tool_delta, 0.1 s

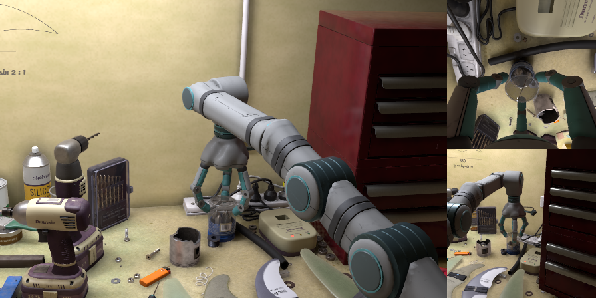R 25 627 1334, 0 100 0, -13 0 -99, 64, tips 0 -41 178, 37 22 178, -37 22 178. Camera 1618, 1 34 94, 100 -4 0

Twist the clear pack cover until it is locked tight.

R501500508499501500485t500533484i460476476m540477476
